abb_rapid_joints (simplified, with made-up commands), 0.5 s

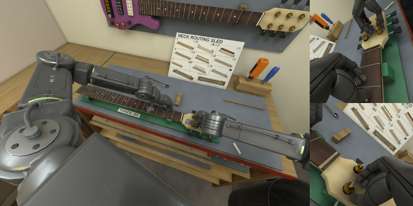R joints 80 20 -110 107 34 -64 94, 473 30 73, -2 6 -100, 97 24 0, 21, tips 12 22 105, 17 56 106, 3 55 105, -10 57 102, -23 58 92. L joints 78 66 -107 118 55 -32 24, 448 196 81, 1 -1 -100, -73 68 -1, 13, tips 12 -27 103, 17 -52 104, 3 -54 104, -11 -56 102, -23 -58 92. Torso joints 853. Base. Head 33 52. Camera 113 40 616, 51 34 -79, 55 -84 0
T_ROB_R: MoveAbsJ [80.1,19.9,-109.8,106.6,33.9,-64.2,94.1], v10, fine, tool0;
T_ROB_R: g_MoveTo 21.2;
T_ROB_R: Set_thumb [11.8,21.7,104.7];
T_ROB_R: Set_index [17.5,56.0,105.5];
T_ROB_R: Set_middle [3.0,55.0,105.2];
T_ROB_R: Set_ring [-10.4,56.7,102.0];
T_ROB_R: Set_little [-22.9,58.1,91.8];
T_ROB_L: MoveAbsJ [78.0,66.4,-107.1,118.5,55.4,-32.2,24.3], v10, fine, tool0;
T_ROB_L: g_MoveTo 12.5;
T_ROB_L: Set_thumb [12.4,-27.5,102.9];
T_ROB_L: Set_index [17.2,-51.7,104.3];
T_ROB_L: Set_middle [3.2,-53.6,104.4];
T_ROB_L: Set_ring [-10.6,-56.1,102.3];
T_ROB_L: Set_little [-23.1,-58.1,91.6];
Set_torso [852.9];
Set_base [0.0,0.0,0.0];
Set_head [33.4,52.1];

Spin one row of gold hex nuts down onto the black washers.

T_ROB_R: MoveAbsJ [79.4,17.1,-110.0,108.6,32.8,-67.9,97.5], v100, fine, tool0;
T_ROB_R: Set_thumb [12.8,22.8,104.6];
T_ROB_R: Set_index [17.4,55.6,105.3];
T_ROB_R: Set_middle [3.8,56.8,106.0];
T_ROB_R: Set_ring [-10.8,56.6,102.3];
T_ROB_R: Set_little [-22.9,58.0,91.8];
T_ROB_L: MoveAbsJ [77.1,65.9,-107.5,117.6,54.7,-31.8,24.5], v10, fine, tool0;
T_ROB_L: g_MoveTo 18.6;
T_ROB_L: Set_thumb [12.6,-23.8,104.0];
T_ROB_L: Set_index [17.4,-55.3,105.5];
T_ROB_L: Set_middle [3.2,-55.3,105.4];
T_ROB_L: Set_ring [-10.7,-56.0,102.3];
T_ROB_L: Set_little [-23.0,-58.0,91.6];
